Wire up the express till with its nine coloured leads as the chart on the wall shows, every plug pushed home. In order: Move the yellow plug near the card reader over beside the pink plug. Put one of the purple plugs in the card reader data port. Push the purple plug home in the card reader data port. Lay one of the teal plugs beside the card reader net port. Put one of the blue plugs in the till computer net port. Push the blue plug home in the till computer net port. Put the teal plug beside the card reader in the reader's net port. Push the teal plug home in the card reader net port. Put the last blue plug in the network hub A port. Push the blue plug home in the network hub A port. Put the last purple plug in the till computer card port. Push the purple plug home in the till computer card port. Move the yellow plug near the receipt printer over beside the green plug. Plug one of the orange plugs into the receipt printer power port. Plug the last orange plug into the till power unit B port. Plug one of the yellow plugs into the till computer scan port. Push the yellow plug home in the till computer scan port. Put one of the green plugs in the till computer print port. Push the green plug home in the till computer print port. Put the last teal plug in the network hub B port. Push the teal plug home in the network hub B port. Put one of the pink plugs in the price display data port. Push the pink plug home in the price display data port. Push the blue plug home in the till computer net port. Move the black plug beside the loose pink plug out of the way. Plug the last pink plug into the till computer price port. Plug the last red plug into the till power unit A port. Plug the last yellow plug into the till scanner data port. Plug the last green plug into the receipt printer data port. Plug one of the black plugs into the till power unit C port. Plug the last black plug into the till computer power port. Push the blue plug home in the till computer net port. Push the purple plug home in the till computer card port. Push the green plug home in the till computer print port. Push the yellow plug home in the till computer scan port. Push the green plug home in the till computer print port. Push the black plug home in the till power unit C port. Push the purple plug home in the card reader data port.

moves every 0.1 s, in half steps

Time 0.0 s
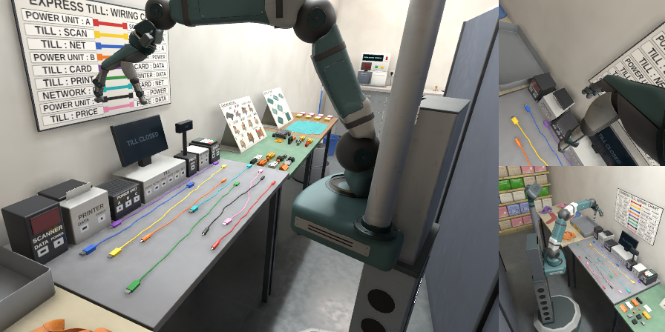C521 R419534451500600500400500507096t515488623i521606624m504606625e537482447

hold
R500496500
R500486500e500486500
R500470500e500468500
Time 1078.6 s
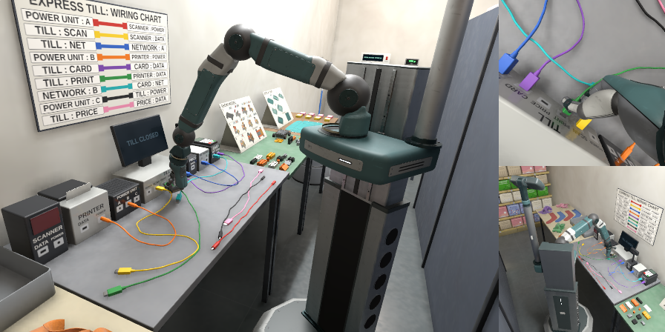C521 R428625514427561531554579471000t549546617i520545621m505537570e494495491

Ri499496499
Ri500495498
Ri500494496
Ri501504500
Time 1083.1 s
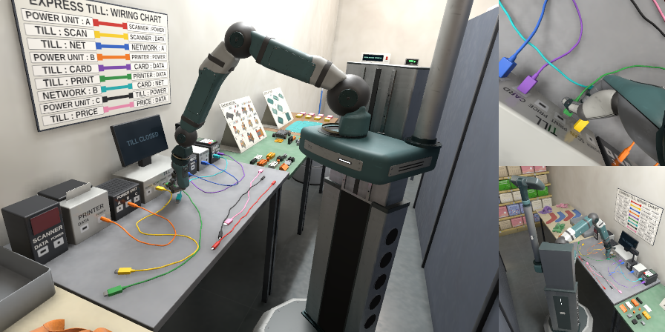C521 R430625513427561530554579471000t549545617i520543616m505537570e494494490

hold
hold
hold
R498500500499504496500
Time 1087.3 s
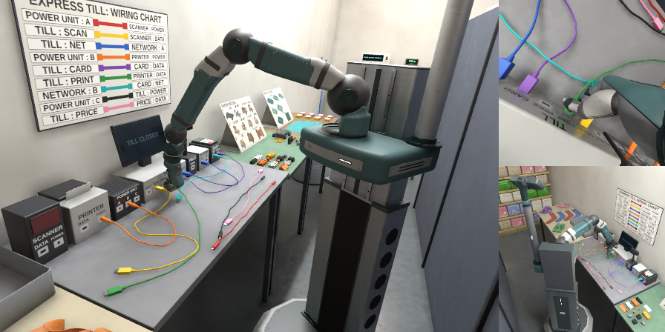C521 R426626515436569534558572462000t551547616i521545618m505537570e493498491

Ri500498497
Ri499496497
Ri499494498
Rt490499503i500498501
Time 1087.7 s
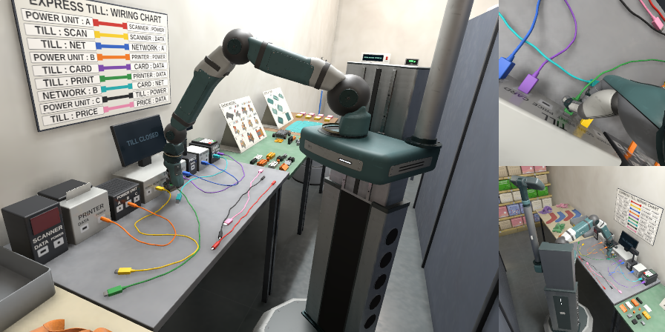C521 R426626515436569534558572462000t550547616i520543617m505537570e493498491

Rt489499503i500496500
Ri500497500
hold
hold
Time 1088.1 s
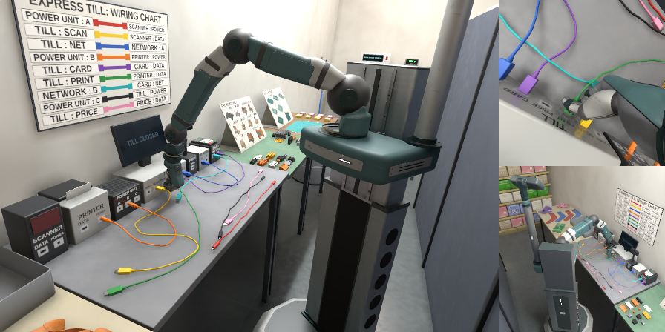C521 R426626515436569534558572462000t550546616i520543619m505537570e493498491

hold
Ri499498498
hold
hold
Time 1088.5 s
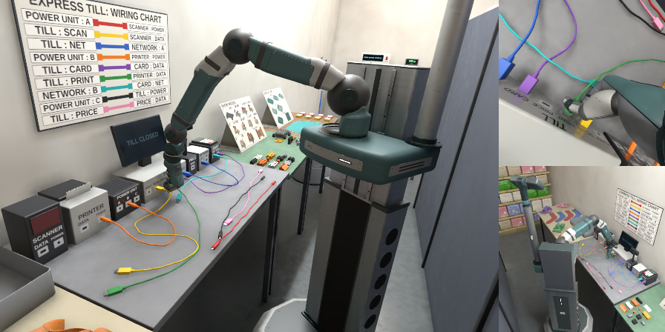C521 R426626515436569534558572462000t548547616i519543618m505537570e493498491

hold
hold
R494500500
R494498500
R492498500
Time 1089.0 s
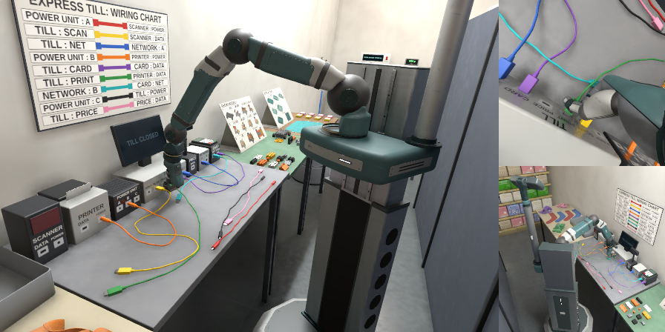C521 R426625515436569534558572462000t548548616i519543618m505537570e493498491

hold
R492500502
hold
R492500502
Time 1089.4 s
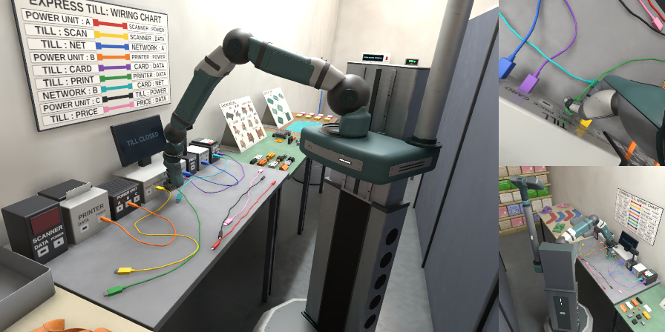C521 R426625515436569534558572462000t548548616i519544618m505537570e493498491

hold
R490500502
R490500500
hold
R490500502
hold
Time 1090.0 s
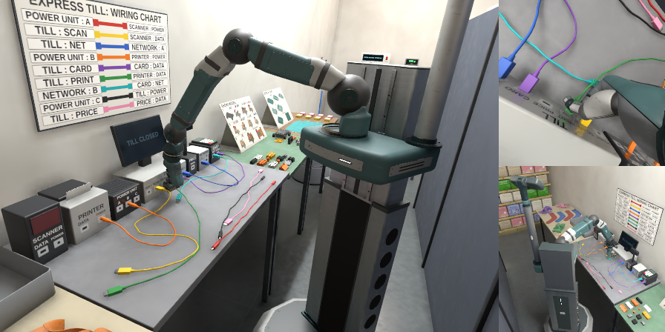C521 R426625515436569534558572462000t548549616i519544618m505537570e493498491

hold
hold
R491498504
hold
R491498504
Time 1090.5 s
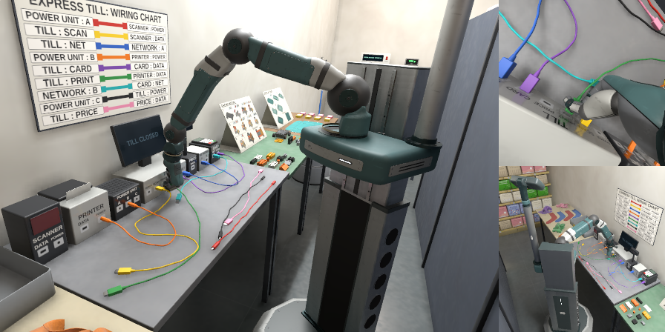C521 R426625515436569534558572462000t548549616i519544618m505537570e493498491

R491498506
hold
hold
hold
R491500506
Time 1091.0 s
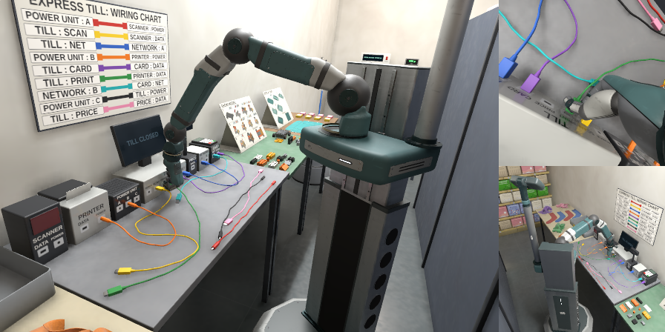C521 R426625515436569534558572462000t547549616i519545619m505537570e493498491

hold
hold
hold
R489502507
hold
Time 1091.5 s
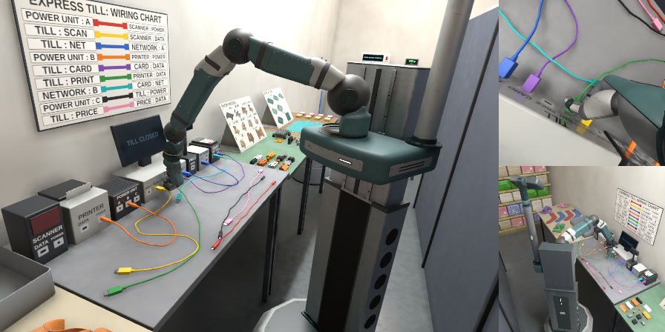C521 R426625516436569534558572462000t547549616i519545619m505537570e493498491

hold
hold
hold
R489500505
hold
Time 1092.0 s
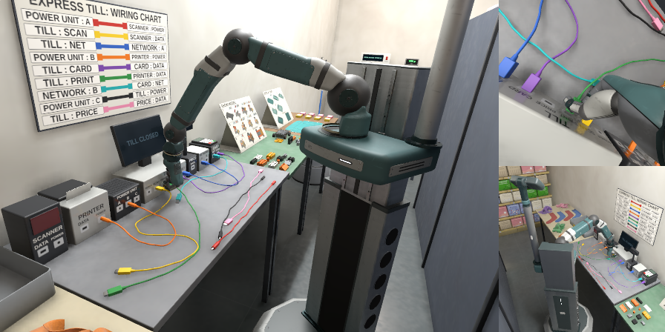C521 R426625516436569534558572462000t547549616i519545619m505537570e493498491

R489500505
R489500507
hold
hold
R491502504
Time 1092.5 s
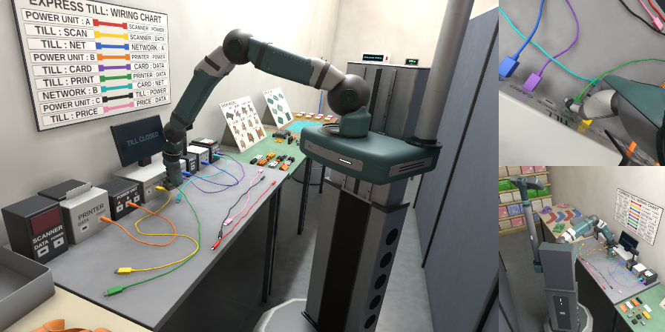C521 R425625516436569534558572462000t547549616i519545619m505537570e493499491

hold
hold
R495500503i501498499
R498500500t494498502
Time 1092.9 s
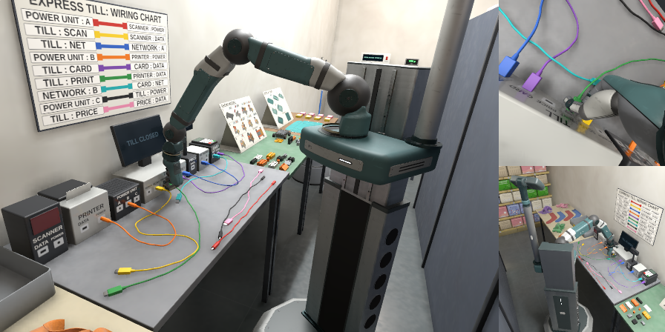C521 R425625516436569534558572462000t547549616i519545619m505537570e493498491

hold
Ri500498499
hold
Rt493500502
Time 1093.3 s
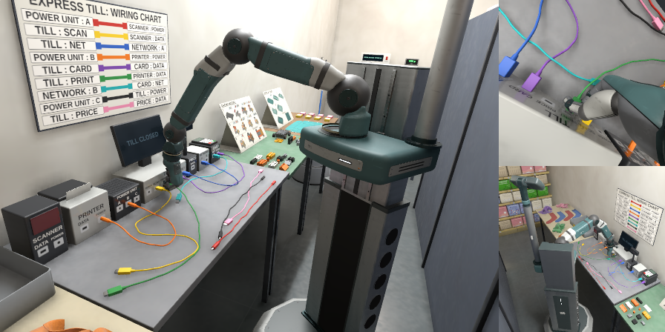C521 R425625516436569534558572462000t548548615i519545619m505537570e493498491

Rt502500500
hold
hold
Rt502500500
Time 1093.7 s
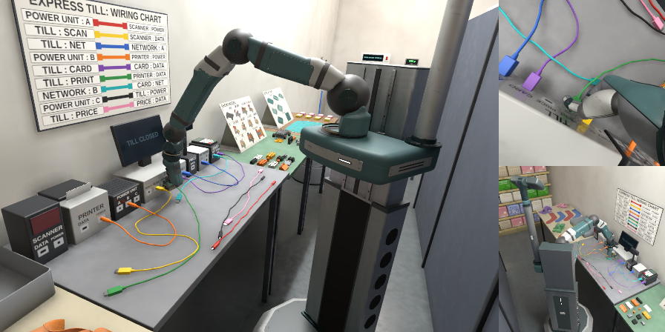C521 R425625516436569534558572462000t550548615i519545619m505537570e493498491

Rt502500499
Rt502500499
Rt503500499
hold
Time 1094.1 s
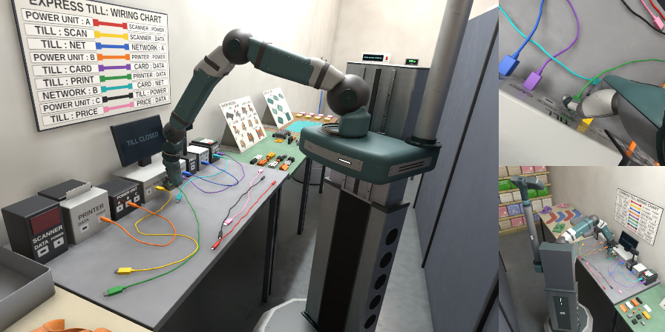C521 R425625516436569534558572462000t553548614i519545619m505537570e493498491

Rt503500499
Rt503500499
Rt503500499
Rt503500499
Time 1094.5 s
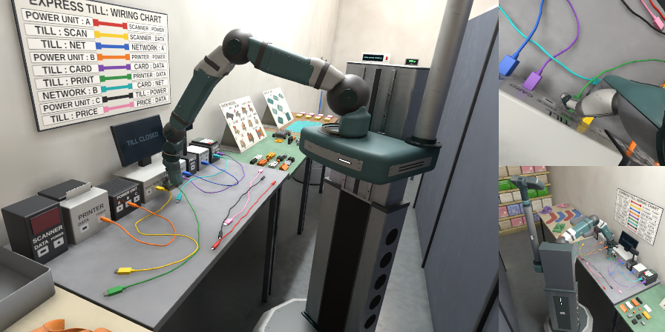C521 R425625516436569534558572462000t557548613i519545619m505537570e493498491

Rt503500499
Rt508501496
R499500494
R500498490500500498500
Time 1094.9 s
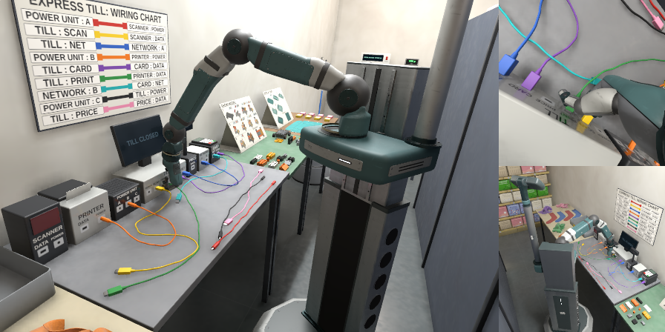C521 R425625515436569534558572462000t564549609i519544618m505537570e493498491

R505498488499500494500
R514498490498500490500
R520500491497500488500
R520500491497500486500
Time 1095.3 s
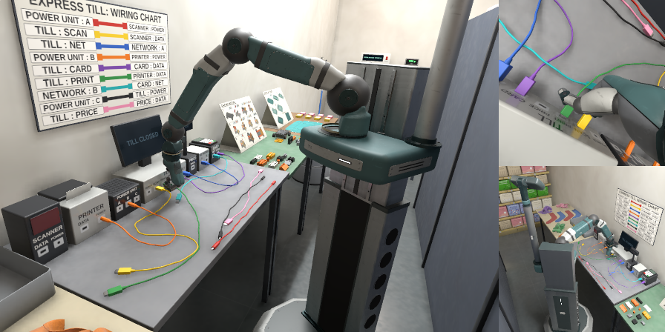C521 R428625513441574533563567461000t565549609i519544618m505537570e493498490

R521500493497500486500
R521500493497500486500
R520500499498500490500
R516500504499500494500
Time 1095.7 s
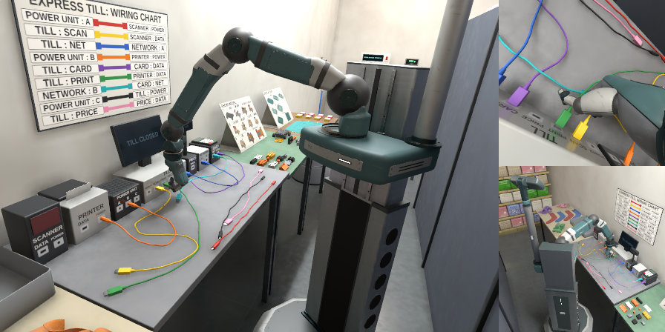C521 R433625512447579531568561459000t565549609i519544618m505537570e493498490

R509502504
R504502501
hold
hold
Rt493502503i501501501
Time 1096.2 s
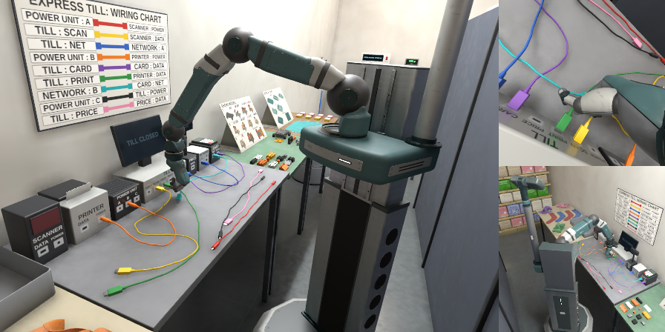C521 R434625513448580531568560459000t565549609i519544618m505537570e493497491

Rt488504504
hold
hold
hold
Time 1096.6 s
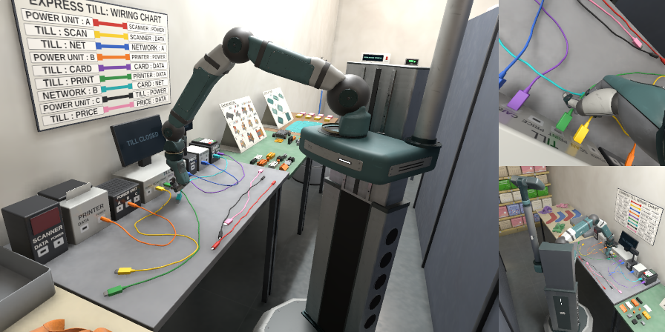C521 R434625513448580531568560459000t554552613i520545619m505537570e493497491

hold
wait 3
R497498503
R493498504
R491500504
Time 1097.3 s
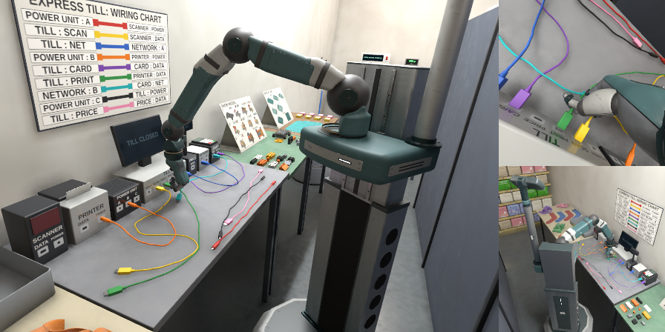C521 R433625513448580531568560459000t553553613i520545619m505537570e493498491

R491500504
R493498504
R495498503
R493498504i501499500
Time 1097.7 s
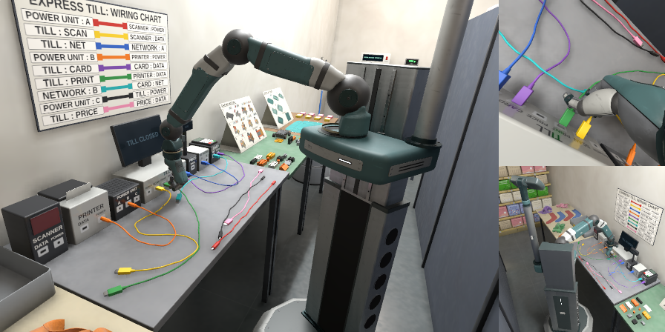C521 R432625514448580531569560459000t553553613i520546620m505537570e493499491

R491496506i501498500
R489496507i501496499
R487496505i499492497
R485498508i498488494
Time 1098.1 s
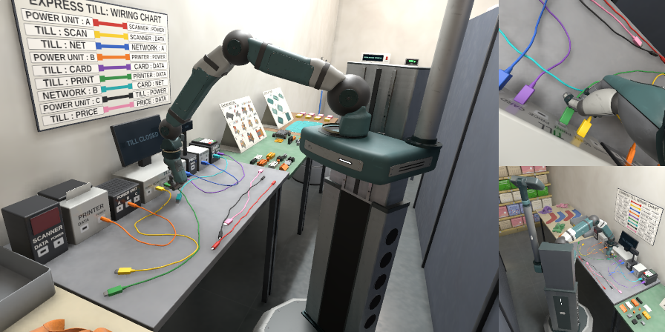C521 R431624514449580531569560459000t553553613i523550622m505537570e493499491

R484498508i497484491
R482498511i497480487
R478498512i496478485
Ri501479485
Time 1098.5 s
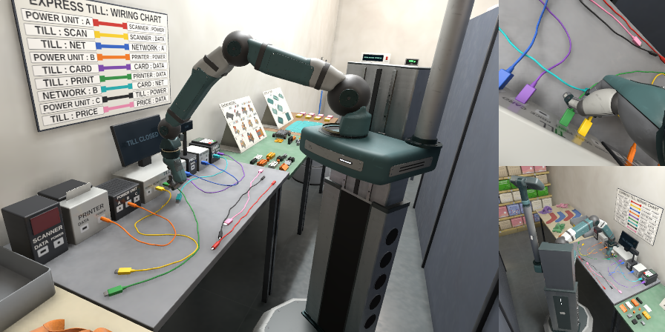C521 R431624514449581531569559459000t553553613i520546620m505537570e492500491

Ri502479484
R479496507i502479484
Ri500479484
R481494505i498480486
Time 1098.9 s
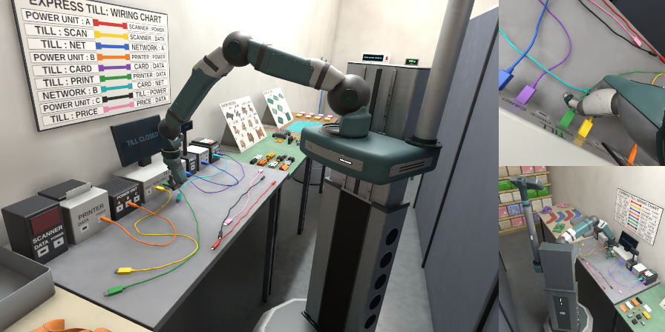C521 R431625515450581531569559459000t553553613i519545619m505537570e492500491

R488496501i498481487
R497500497i496482489
R503498495i496485491
R504492493i498492496
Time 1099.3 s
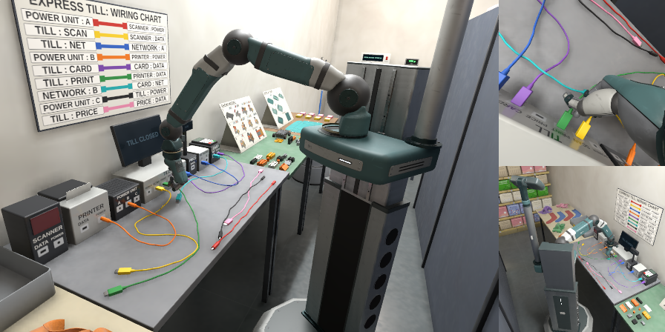C521 R432624513448580531568560459000t553553613i518532612m505537570e493498491

R510480489i502507505
R514464488i503514508
R520454491i502513507
R527456493500502500500i501508504
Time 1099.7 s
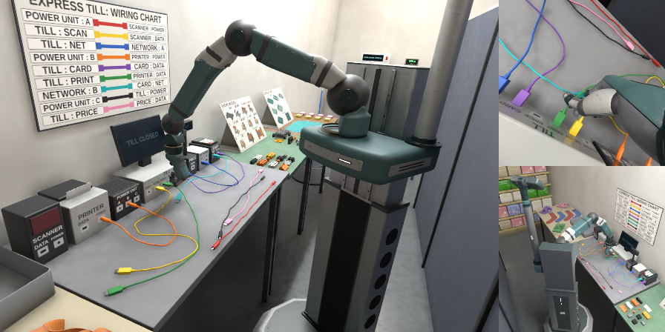C521 R434618511448580531568561459000t553553613i520541618m505537570e495491489

R537468491500508500500i500504502
R546480486500516498500
R555492482500526498500
R561498481500538500500
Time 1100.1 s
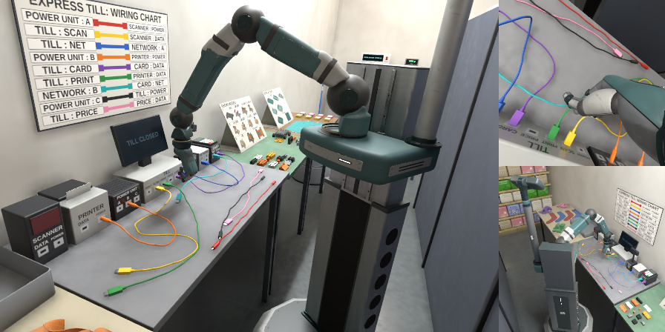C521 R444613509452580537563560452000t553553613i520545619m505537570e500483488

R549500484500548500500
R530500488500558500500
R511502493500566498500
R497500497500574498500
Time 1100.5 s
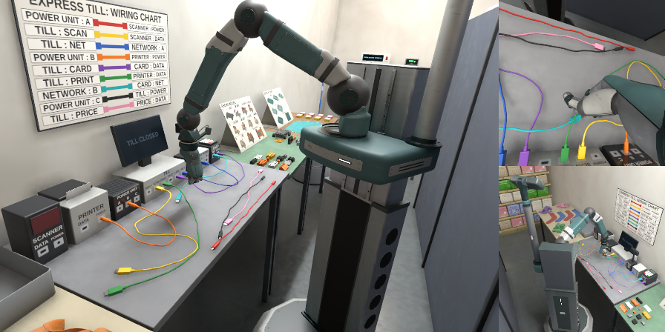C521 R452613506471580553538560430000t553553613i520545619m505537570e501480486

R493500498500584500500
R492500500500592500500
R492500502500594500500
R491500504500594500500
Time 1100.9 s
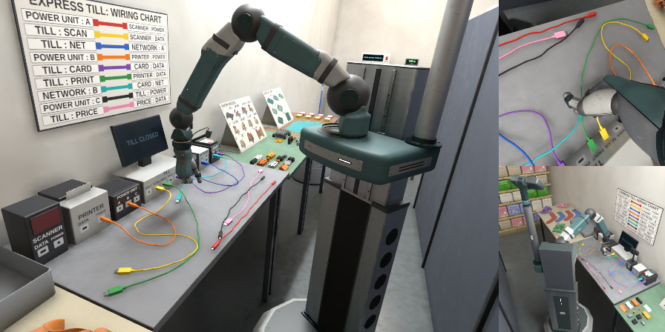C521 R452613507504580560494560420000t553553613i520545619m505537570e499483487

R493500506500594500500
R494500508500594500500
R496500509500594500500
R496500509500594500500
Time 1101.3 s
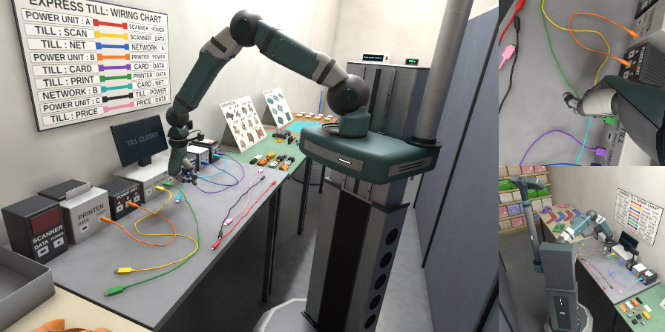C521 R452613507542580543444560443000t553553613i520545619m505537570e498486490

R496500509500594502500
R499500511500594502500
R499500511500594500500
R501500512500594500500
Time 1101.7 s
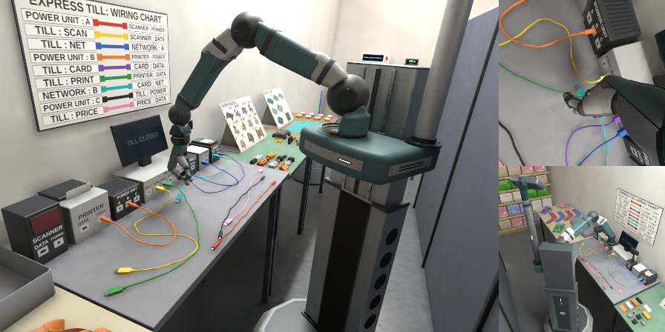C521 R452613508560580500420560500000t553553613i520545619m505537570e499487494

R503500512500594500500
R504500509500594500500
R506500509500594500500
R506500509500594500500
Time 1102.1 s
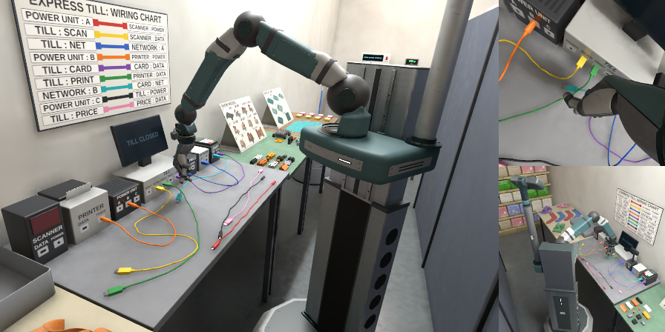C521 R453613509547580462439560551000t553553613i520545619m505537570e501486497

R508498508500596502500
R510500506500594500500
R507500504500588500500
R505502505500582500500
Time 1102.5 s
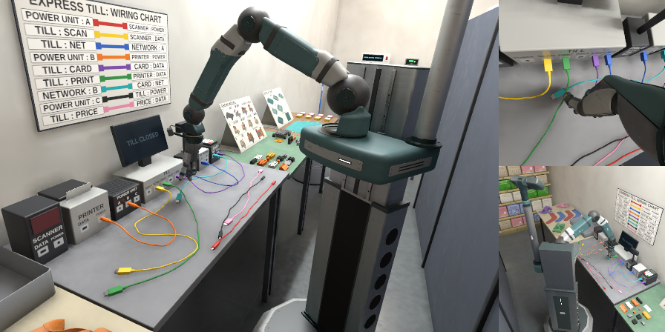C521 R453613509511580441485560578000t553553613i520545619m505537570e503483498

R498508509500578500500
R489514515500572500500
R482518519500558500500
R478520520500542500500
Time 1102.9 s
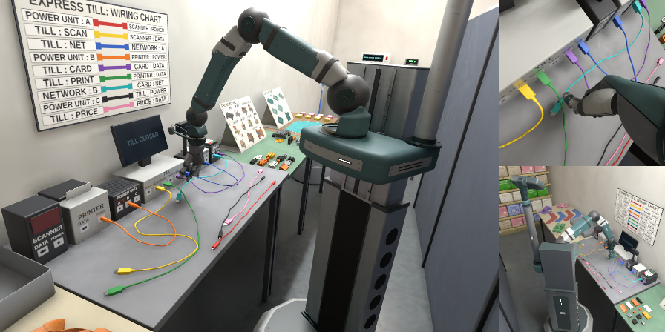C521 R450616512480580443526560576000t553553613i520545619m505537570e503484499

R486514512500522500500
R495506503500508500500
R500500500
hold
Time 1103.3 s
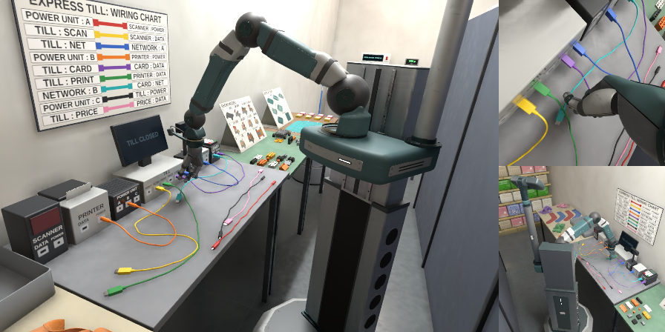C521 R448618514474580446534560572000t553553613i520545619m505537570e502486500

R500502500
R498518500
R496534501
R494544501
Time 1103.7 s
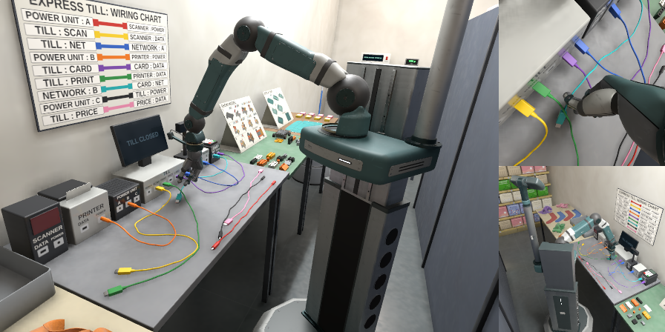C521 R447622514475580445534560572000t553553613i520545619m505537570e500489500

R495548503
R497544503
R498536500
R502526500
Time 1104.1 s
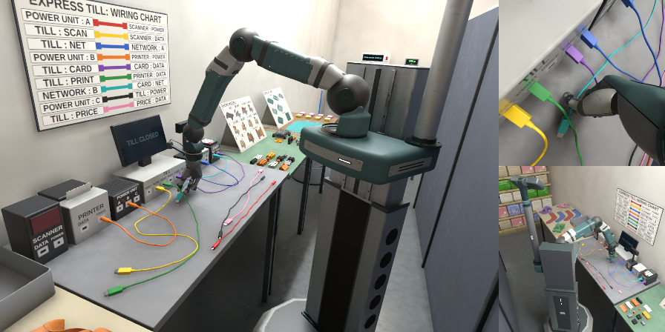C521 R446631515475580445534560572000t553553613i520545619m505537570e497497502

R507516496
R519508493
R529502491
R532500490
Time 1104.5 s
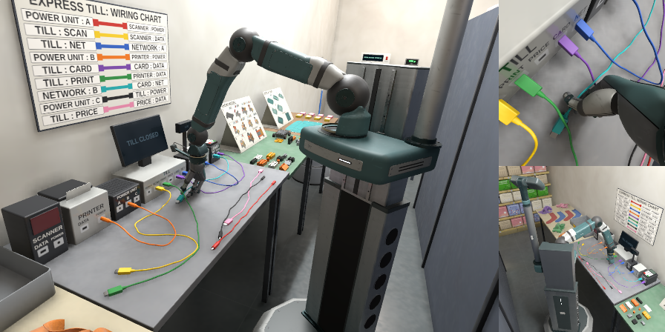C521 R451633513474580446534560572000t553553613i520545619m505537570e497497502

R534500487
R534500487
R534500487
R534500487
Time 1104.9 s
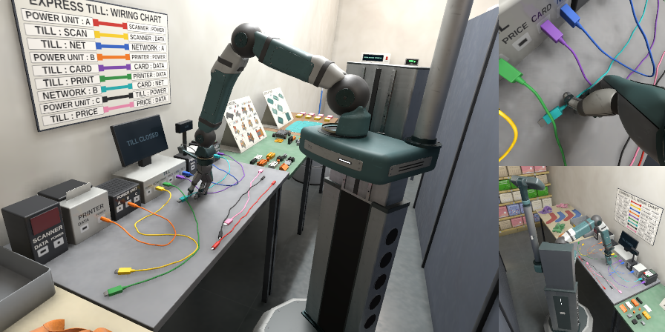C521 R458633510474580446534560572000t553553613i520545619m505537570e499494502

R533500485
R533500485
R533500485
R533500485
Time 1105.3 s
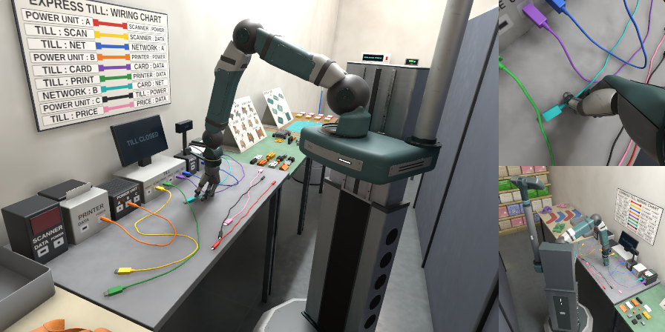C521 R465633507474580446534560572000t553553613i520545619m505537570e500491501

R533500485
R533500485
R533500485
R533500484
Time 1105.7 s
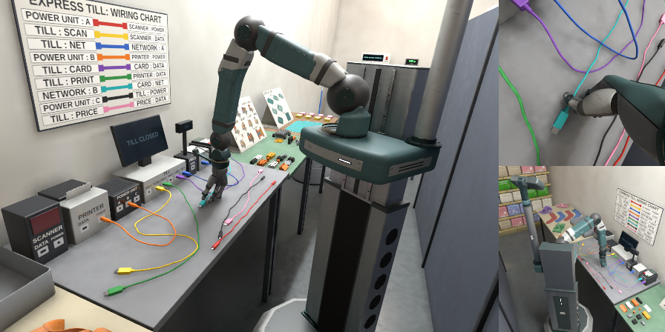C521 R473633504474580446534560572000t553553613i520545619m505537570e501489501

R531500484
R532500486
R528500487
R516500492
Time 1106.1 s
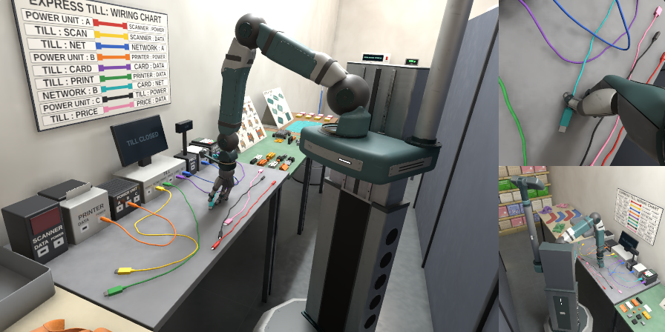C521 R479633501474580446534560572000t553553613i520545619m505537570e501487500

hold
R502500500
hold
R500498502
R499490504
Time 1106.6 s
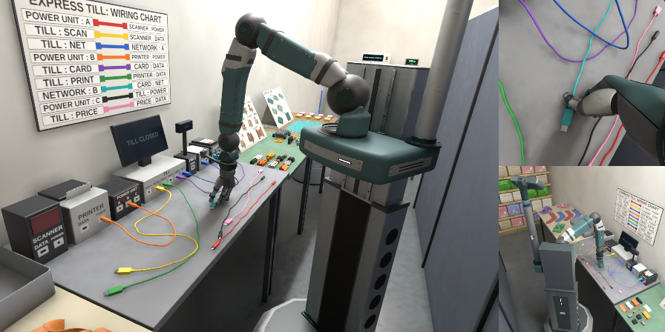C521 R479633501474580446534560572000t553553613i520545619m505537570e501487500

R500480506
R501472506500496500500
R504466507500488500500
R505462513500472500500
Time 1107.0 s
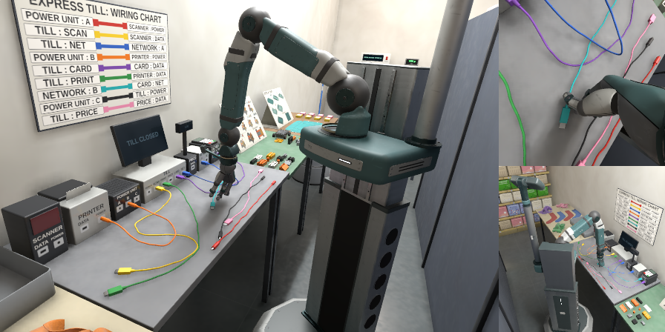C521 R479627502476580445531560574000t553553613i520545619m505537570e504482500

R511462518500458500500
R513464517500456500500
R512470516500464500500
R506484509500478500500
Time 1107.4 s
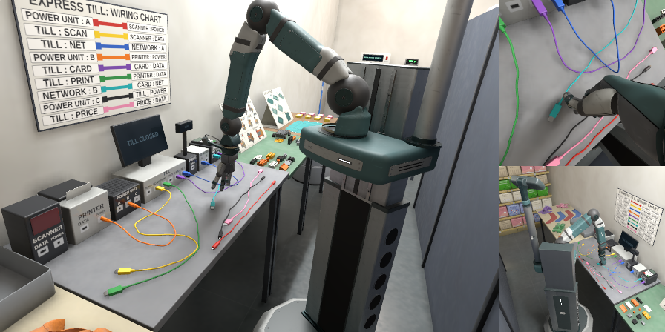C521 R482620505492580441510560579000t553553613i520545619m505537570e510476502

hold
hold
hold
R500498500
